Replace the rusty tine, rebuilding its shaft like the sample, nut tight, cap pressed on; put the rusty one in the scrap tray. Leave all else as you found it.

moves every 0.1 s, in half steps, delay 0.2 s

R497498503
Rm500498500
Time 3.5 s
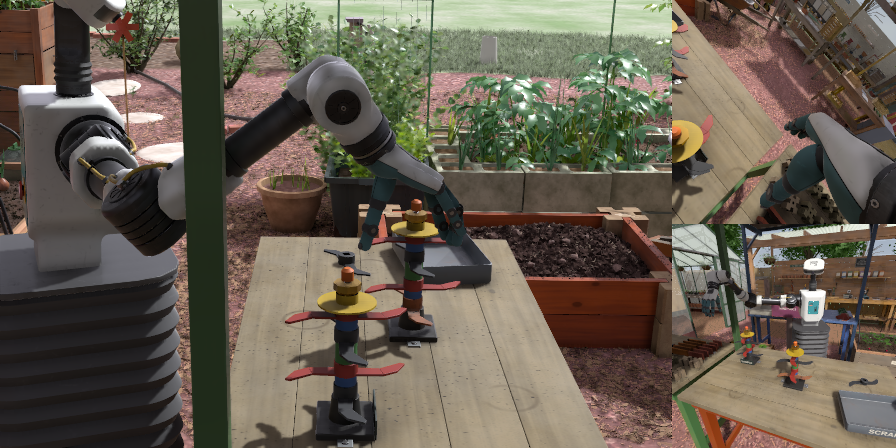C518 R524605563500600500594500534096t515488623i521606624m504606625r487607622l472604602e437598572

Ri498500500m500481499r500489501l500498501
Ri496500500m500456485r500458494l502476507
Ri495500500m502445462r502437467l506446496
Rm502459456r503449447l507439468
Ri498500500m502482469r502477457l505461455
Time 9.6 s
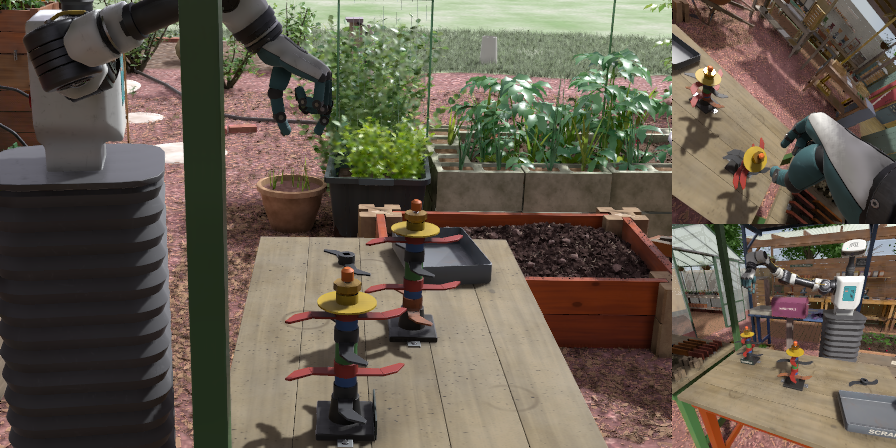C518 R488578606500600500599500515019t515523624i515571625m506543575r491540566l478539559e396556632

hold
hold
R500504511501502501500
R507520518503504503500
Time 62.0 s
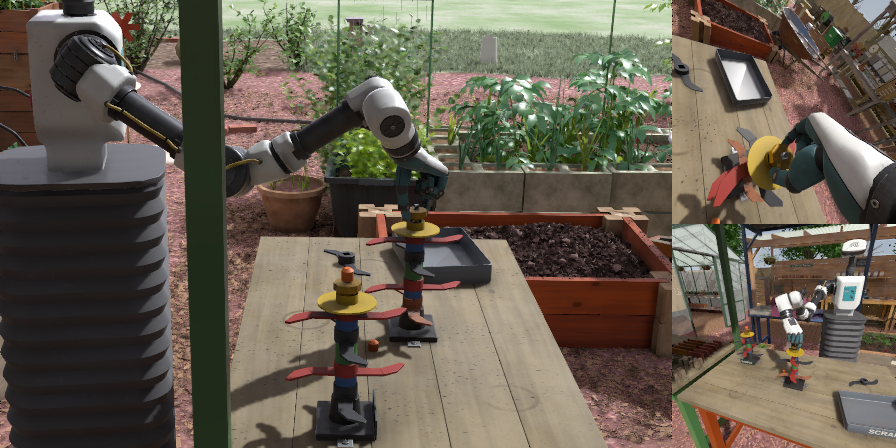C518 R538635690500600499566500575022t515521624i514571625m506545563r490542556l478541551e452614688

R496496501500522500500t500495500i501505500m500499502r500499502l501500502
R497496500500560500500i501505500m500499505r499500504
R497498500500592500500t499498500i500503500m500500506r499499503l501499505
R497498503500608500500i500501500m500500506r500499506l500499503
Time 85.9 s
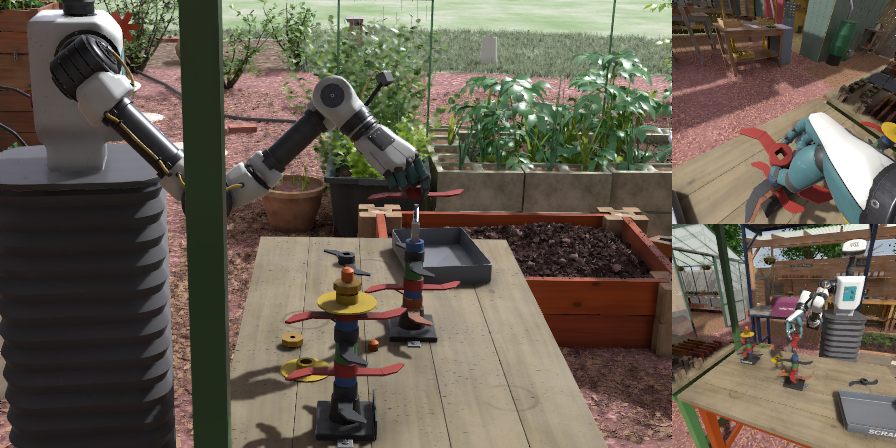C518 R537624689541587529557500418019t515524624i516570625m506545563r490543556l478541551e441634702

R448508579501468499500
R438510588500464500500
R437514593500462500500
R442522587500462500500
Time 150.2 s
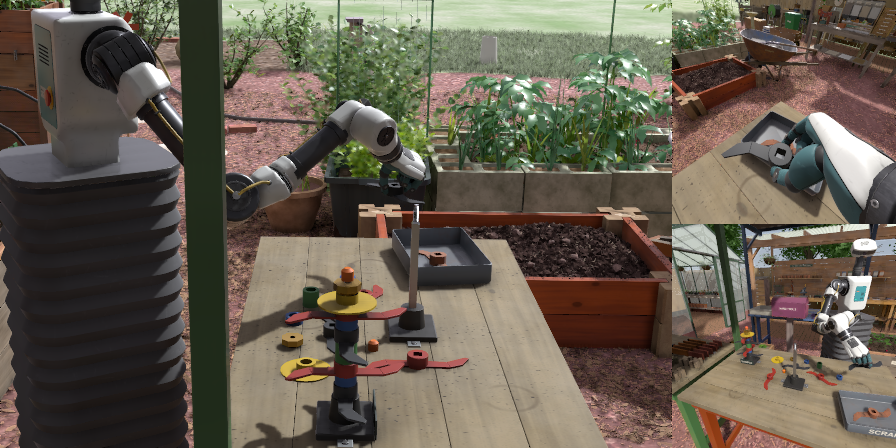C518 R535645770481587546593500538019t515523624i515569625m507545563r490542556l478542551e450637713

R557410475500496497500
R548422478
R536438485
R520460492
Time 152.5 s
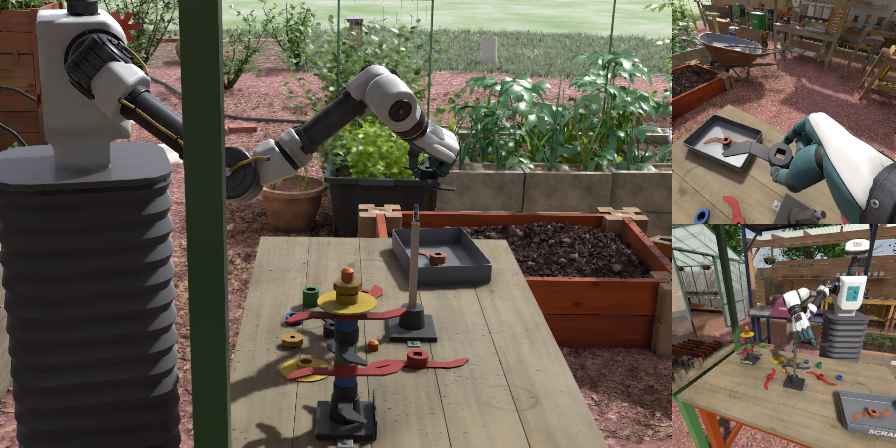C518 R545622707493587550599500515019t515523624i515569625m507545563r490543556l478542551e455618689

B498496480
hold
hold
hold
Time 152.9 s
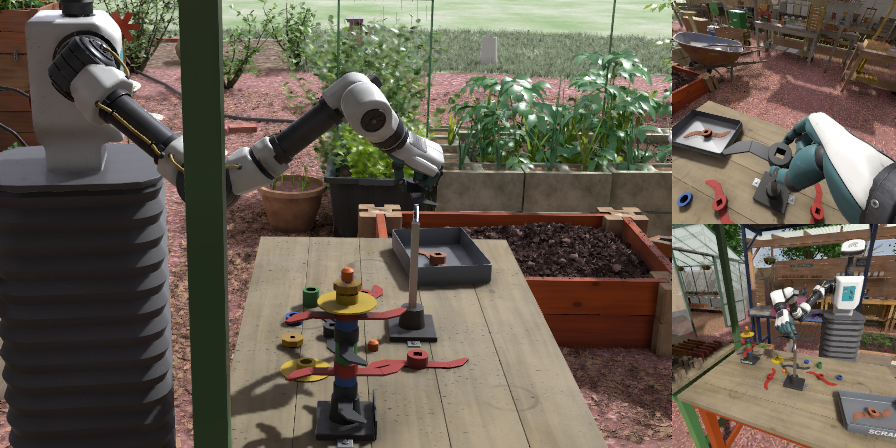C518 R538622688497586550600500506019t517523624i515569625m507545563r490543556l478542551e445618676

hold
hold
hold
hold
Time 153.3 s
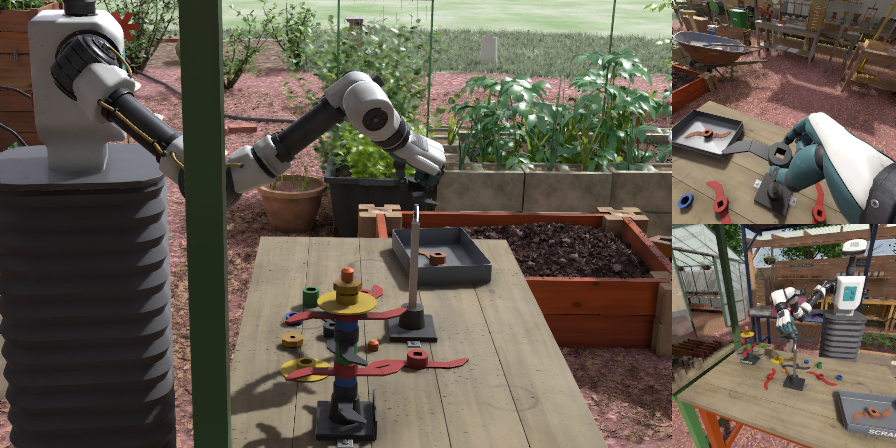C518 R539622690497587550600500506019t517523624i515569625m507545563r490543556l478542551e445618676

hold
Rt501519495
R496496504500504500500
R494498503500506500500
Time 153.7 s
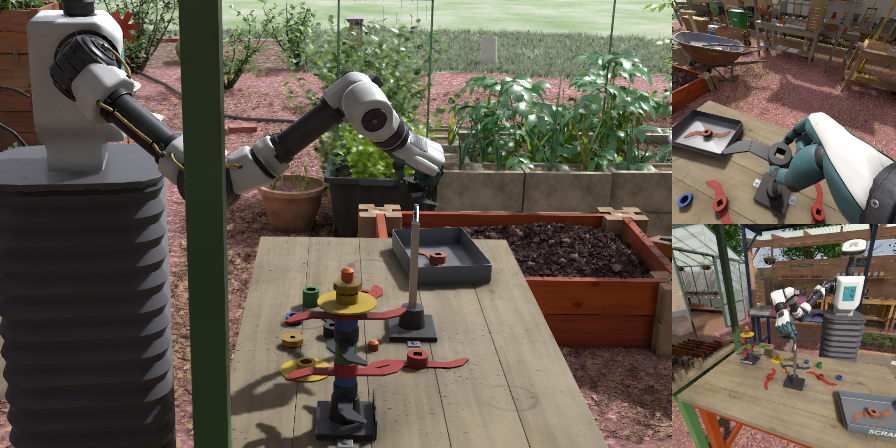C518 R538622689497587550600500506019t517523624i515569625m507545563r490543556l478542551e445618676

R494502503500506500500
R496506501500504500500
R497506503
hold
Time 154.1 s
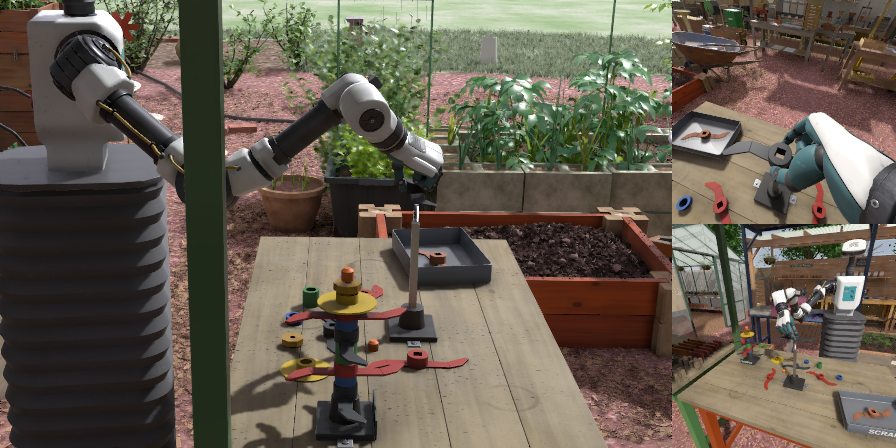C518 R538623689499587550600500503019t516523624i515569625m507545563r490543556l478542551e444619676

hold
hold
R497504500
R497514500
R496524499500498500500
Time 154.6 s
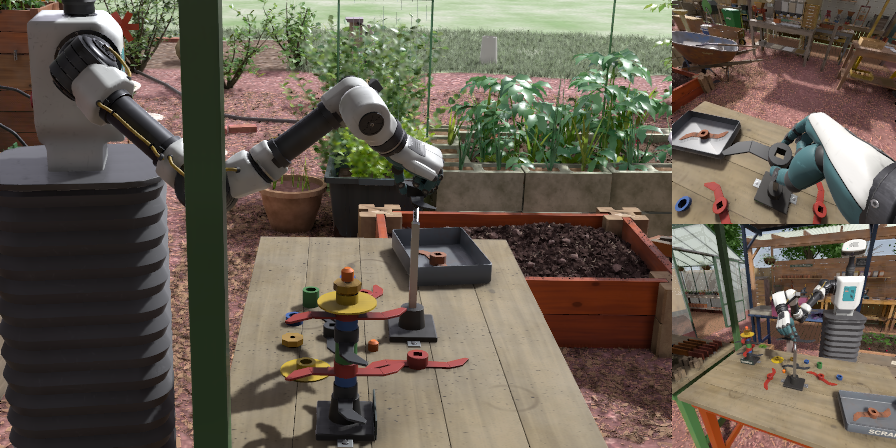C518 R538624690499587550600500502019t516523624i515569625m507545563r490543556l478542551e444620676

R497524500
R497532500
R497538503
R497540503
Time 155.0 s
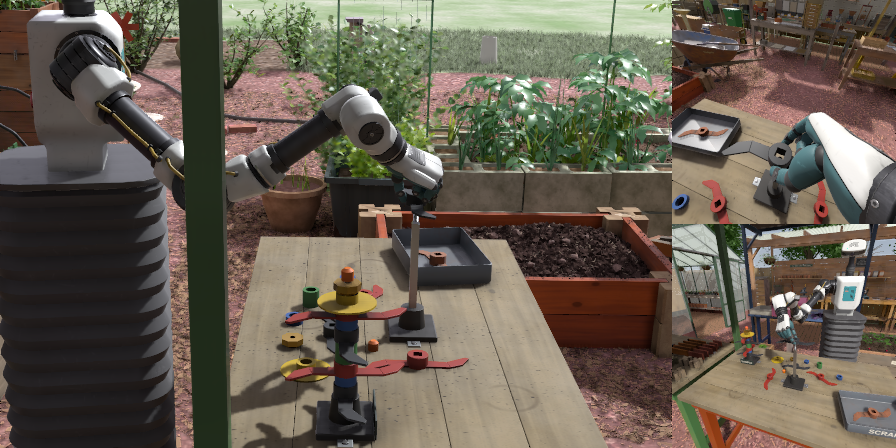C518 R538629689498587550600500503019t516523624i515569625m507545563r490543556l478542551e442621676

R497540503
R499542501
R496550501
R496566501
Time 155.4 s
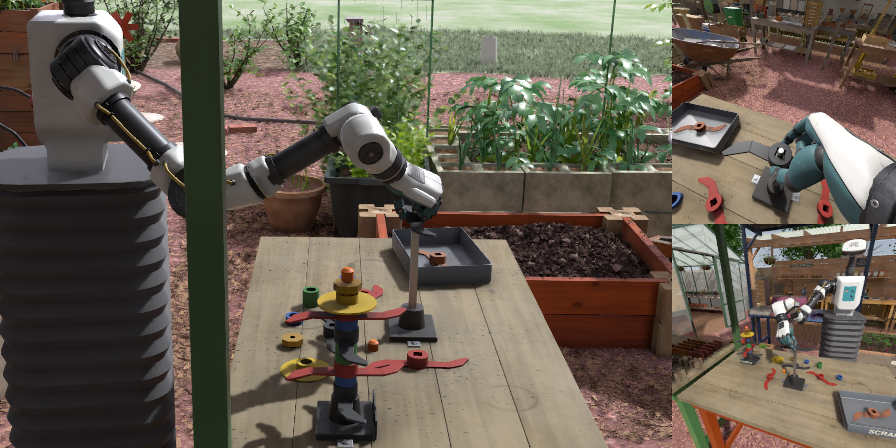C518 R538637689498586550600500503019t516523624i515569625m507545563r490543556l478542551e440624677

R496584501
R499594501
R499596501
R499594501
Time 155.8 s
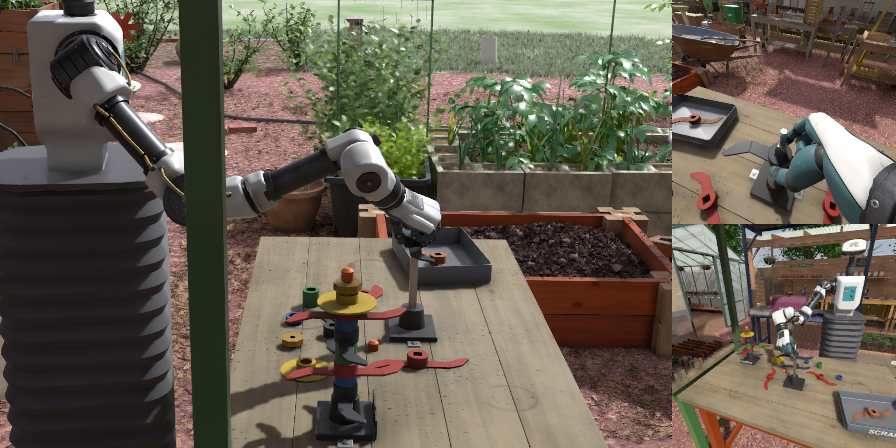C518 R538651689498586550600500503019t516523624i515569625m507545563r490543556l478542551e438628678

R497588503
R497568503
R496546501
R499528501
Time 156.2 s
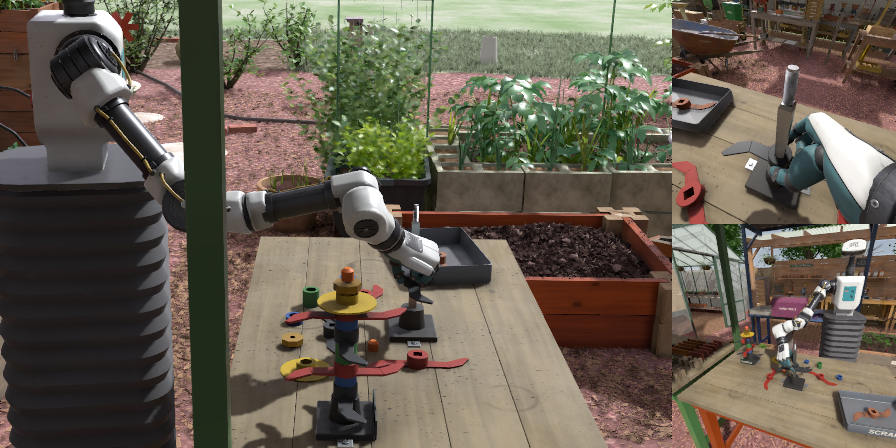C518 R538670689498586550600500503019t516523624i515569625m507545563r490543556l478542551e437631681

R497518500
hold
R496498501
R497494503
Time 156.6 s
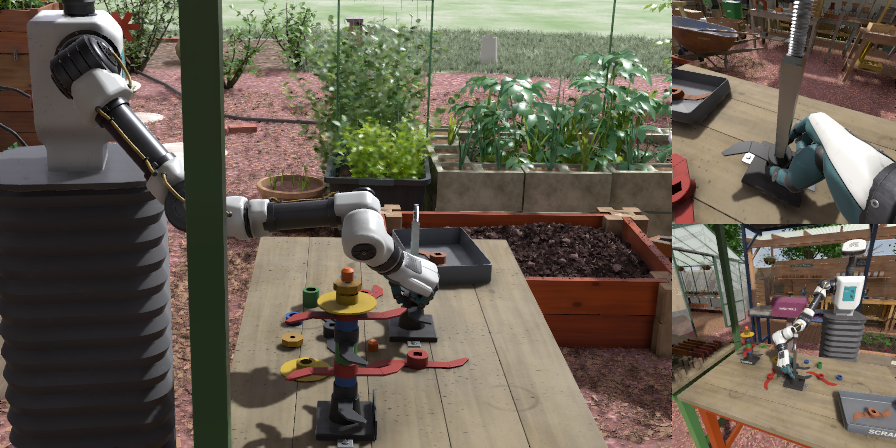C518 R538679689498586550600500503019t516523624i515569625m507545563r490543556l478542551e437632683

hold
hold
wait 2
R497494500
hold
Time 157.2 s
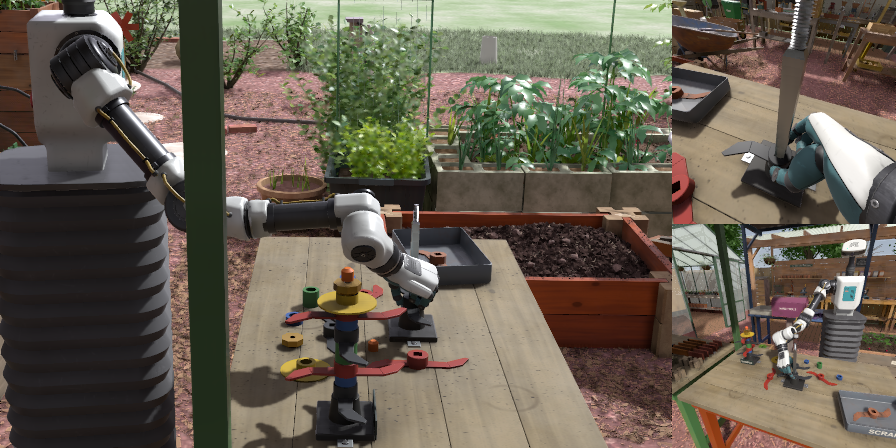C518 R538679689498586550600500503019t516523624i515569625m507545563r490543556l478542551e437632683

hold
R499494501500502500500t501510498i501490498
R497494503500504500500t501500500i500499500
R497494503500504500500t500498500i500502500
Rt500496500i500504500
Rt500494500i500507500m500499503r500499502l500499501
Rt500494500i500507500m500499506r500499504l501497503
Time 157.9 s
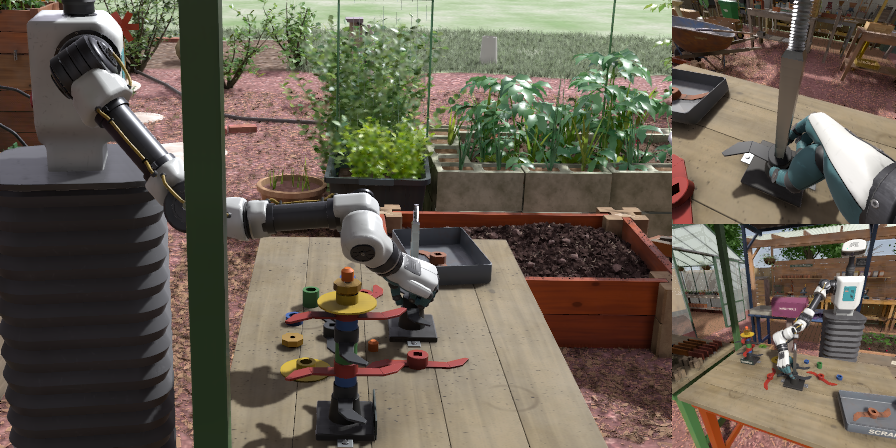C518 R538679689499586550600500501021t516521624i515571625m507545563r490543556l478542551e437632683

Rt500496500i500504500m500500507r500499503l501498505
Rm500500506r500499506l501499503
Rm499500505l500500502
R496498501m499500504r500499505l500500502
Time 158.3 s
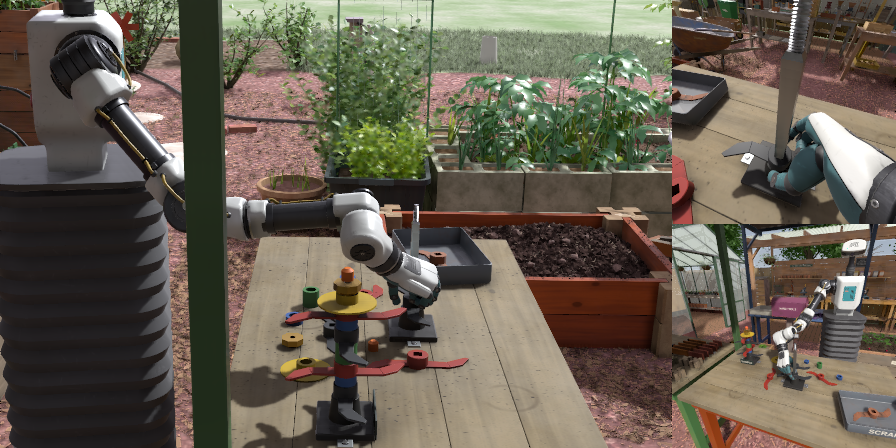C518 R538679689499586550600500501031t515515624i515578625m507544568r490542560l479539554e437632683

Rr500500502
Rr500500502l501500502
Rt500501500
Rl500500502
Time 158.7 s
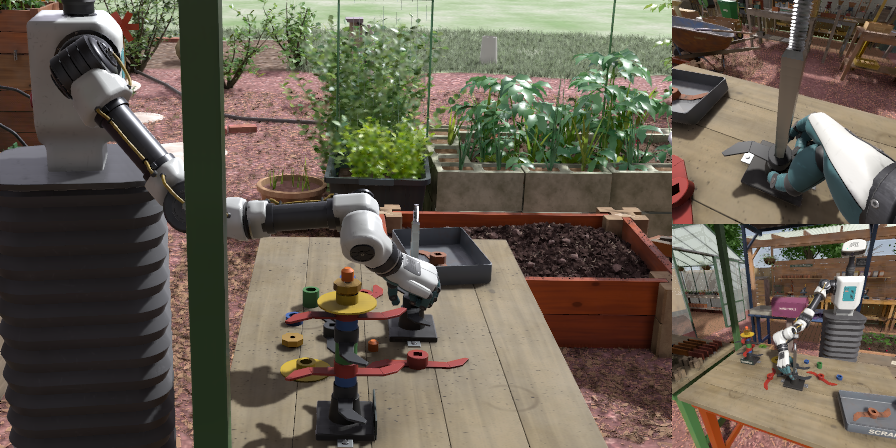C518 R538679689499586550600500501031t515515624i515578625m506544574r490540565l478539557e437632683

Rl500500502
R496488493
R495470474
R481456460499506499500i500499500
R454446456499512499500
R425450464500516500500
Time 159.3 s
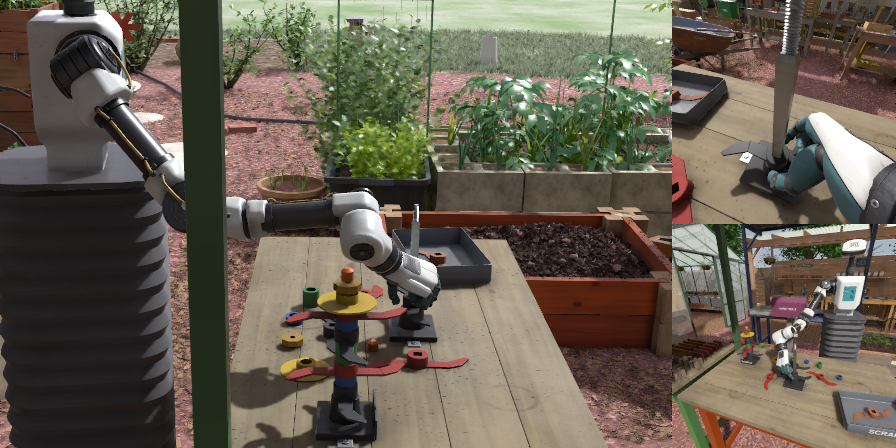C518 R538677687499586550600500501031t515515624i515578625m506544574r490541566l478539560e436632682

R407460482500520500500
R397476500500524500500
R391496523500526500500
R388512540503526500500
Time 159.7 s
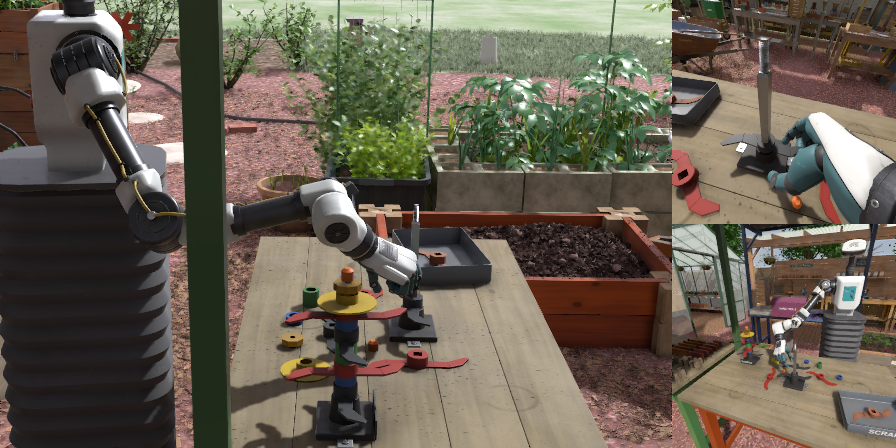C518 R526669679505587549600500491030t515515624i515577625m506544574r490541566l478539560e420636668

R386524552503526500500
R386528555501526501500
R388528554500526500500
R390526551500526500500
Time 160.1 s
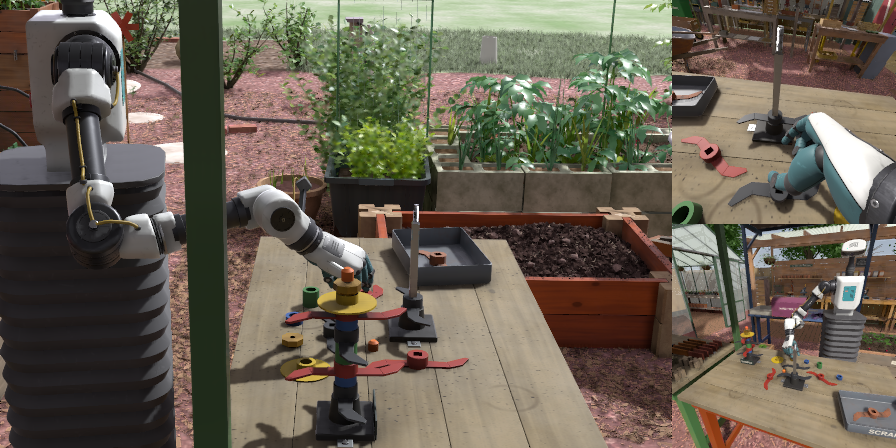C518 R505670685514587548596499473030t515515624i515577625m506544574r490541566l478539560e395638660

R403524544500524500500
R422522537501520501500
R452524525501512501500
R477526514
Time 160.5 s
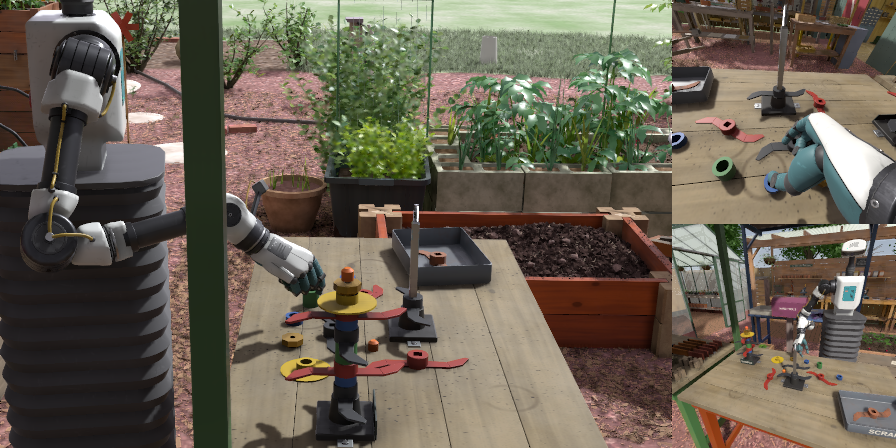C518 R484676695523587544590499456030t515515624i515577625m506544574r490541566l478539560e373645668

R497518506
R501508501500500500500
hold
hold
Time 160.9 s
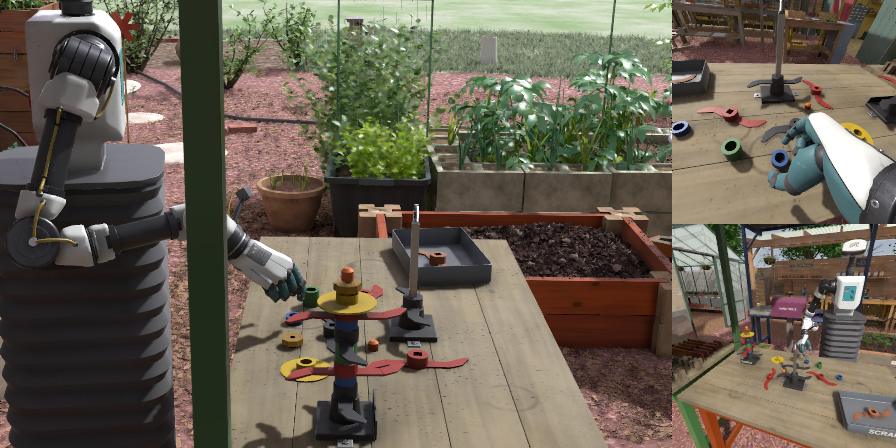C518 R478680698525587544587500451030t515515624i515577625m506544574r490541566l478539560e365648677

hold
hold
R503498503
R506498503
R507498502
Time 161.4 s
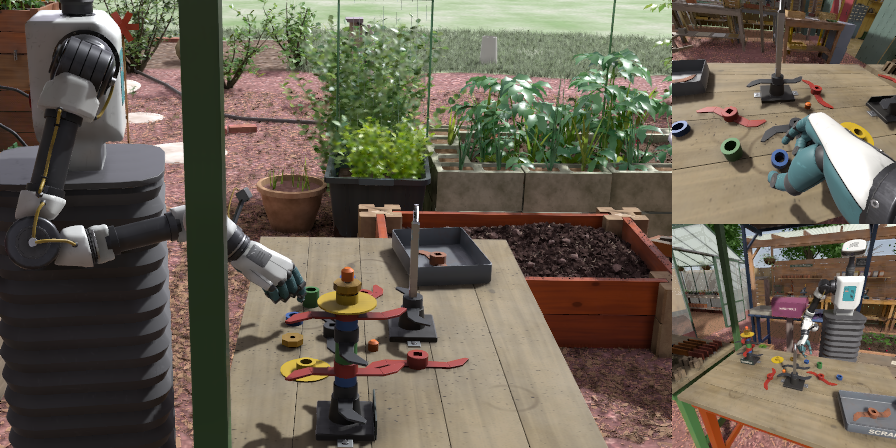C518 R478680698525586544587500451030t515515624i515577625m506544574r490541566l478539560e365648677

hold
hold
hold
R507514502
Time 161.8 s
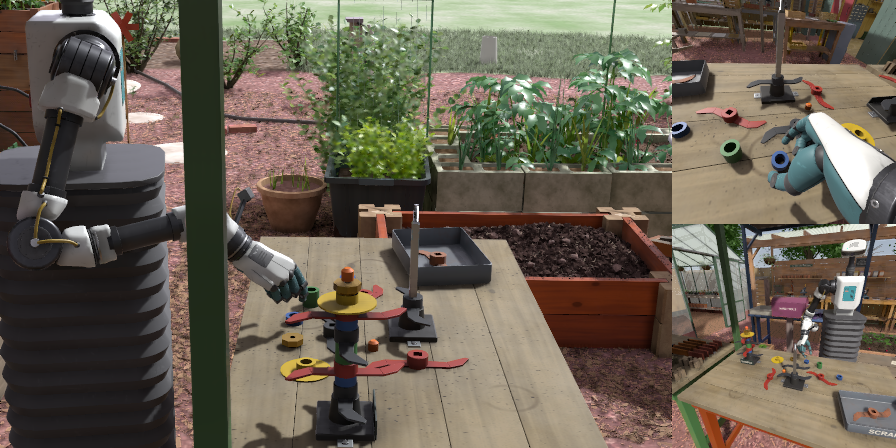C518 R479680698525586544587500451030t515515624i515577625m506544574r490541566l478539560e366648677

R513530499
R516540496
R516538496
R510534499
R504528501t500505500i500495500
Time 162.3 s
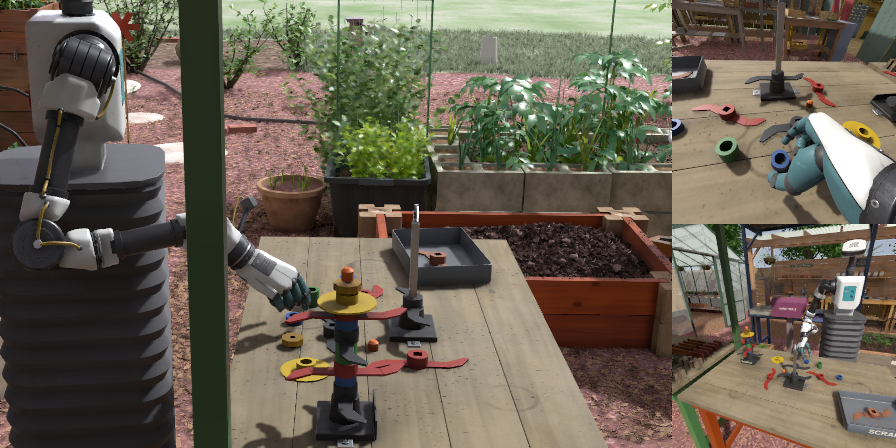C518 R480685698525586544587500451030t515515624i515577625m506544574r490541566l478539560e367649679

R501518501
R501508501i500495500
Rt500504500i500495500
Rt499504500i499495500
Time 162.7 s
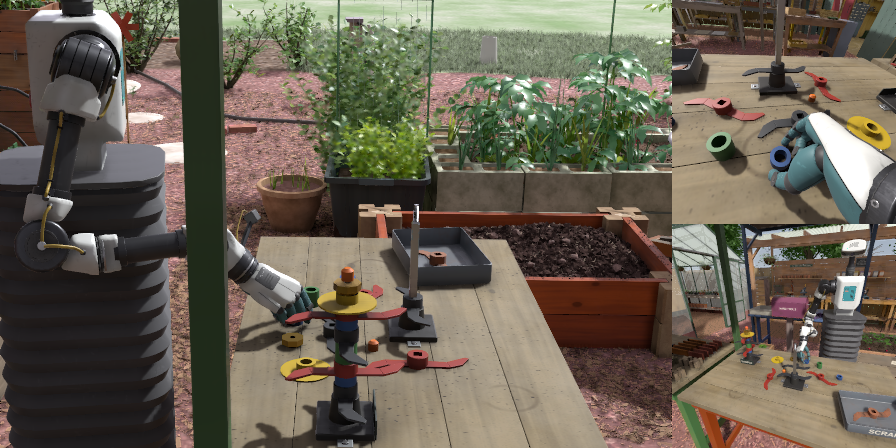C518 R482691697525586544587500451025t516519624i515574625m506544574r490541566l478539560e367651681

Rt499504500i499495500
Rt499504500i500495500
Rt499505500i500494500
Ri500497500
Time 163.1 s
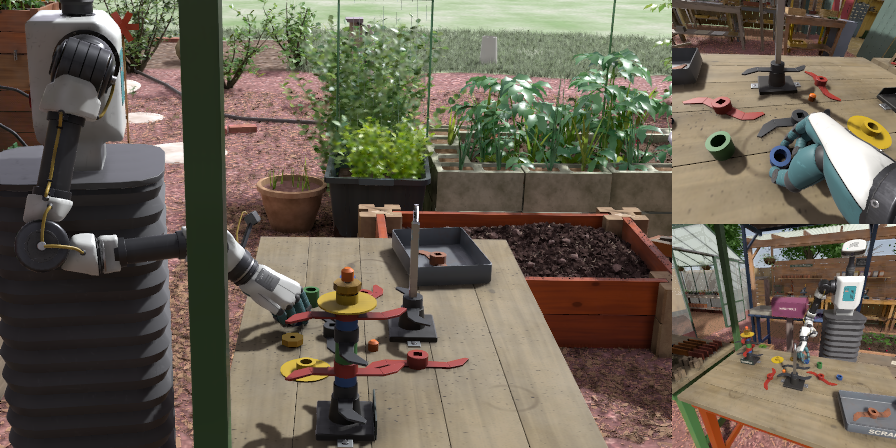C518 R482692697525586544587500451019t516522624i515569626m506544574r490541566l478539560e368651682

Rt500506498i501494498r500500499l500500499
Rt501512497i502488496m500500497r500500497l501500497
Rt500515496i502485495
Rt500510498i501491498m500500497r500500497l501501497
R500496503t500508499i501494499m500500497r500500497l501501497
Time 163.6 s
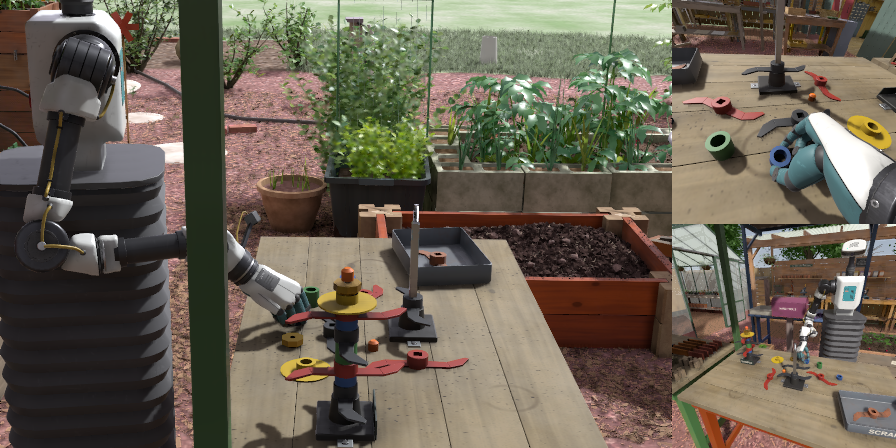C518 R482692697525586544587500451016t516524624i516566625m506544573r490541565l478539559e368651681

R501478501m500500497
R507454502m500500497r500500497l500500498
R520428500i500492498m500500497l500500498
R535412499t500507498m500500497r500501497
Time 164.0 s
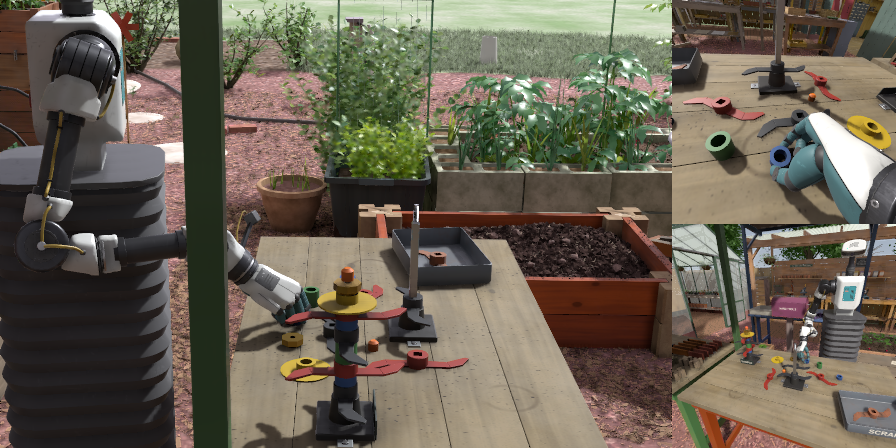C518 R481691697525586544587500451016t516524624i516566626m506544569r490540561l479540555e367650681

R552406496
R562406495m500501498l500501499
R569406494
R569406494t501507499r500501499l500501499
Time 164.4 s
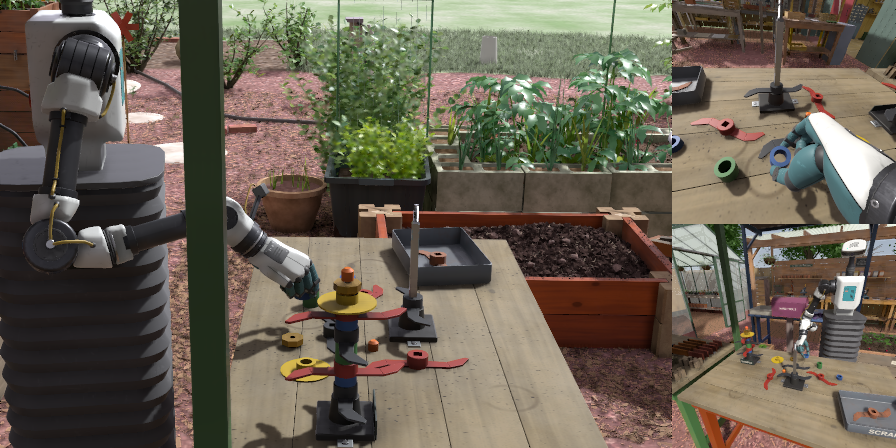C518 R487676696525586544587499451016t515524624i515566625m506544565r490541558l479540553e375649674

R571404495
R568406495
R568404495
R568404492
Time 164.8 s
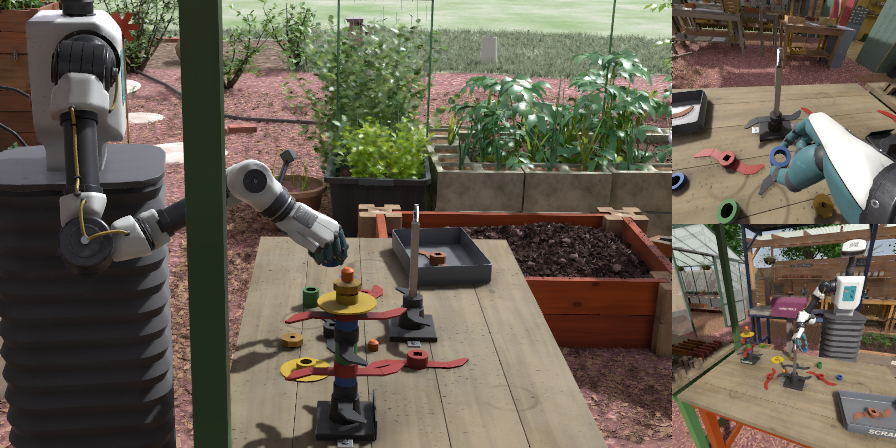C518 R501658694525586544587500451017t516524624i515566625m506545564r490542557l478541552e393646670

R567406494
R569408494
R575416494
R582426493
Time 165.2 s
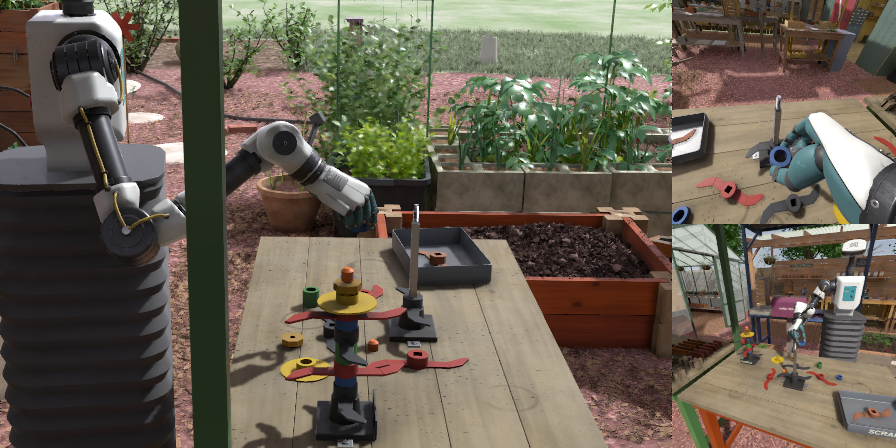C518 R514640692525586544587500451017t516524624i515566625m506545564r490542557l478541552e413642672

R582450493
R576470492
R557490495t500509498i501491498m500500499r499501499
R533502499499502499500t500511497i502489497
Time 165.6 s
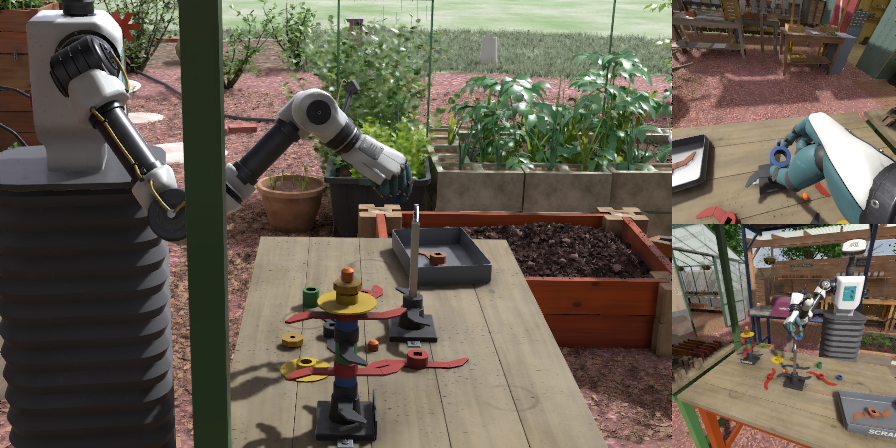C518 R530626690524586544587500451017t516524624i515566625m506545564r490542557l478541552e432634680

Rt500513497i502488497
Rt500507499i501493498l500501499
hold
R499496501t501507499
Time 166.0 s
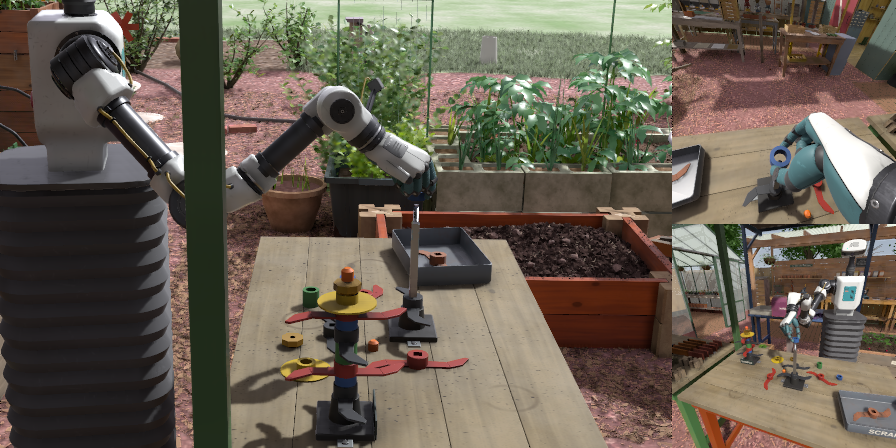C518 R538626689524587543587500451016t515524624i515566625m506545563r490543557l478541552e439631685

Rl501500500
hold
R497502503
R497512503
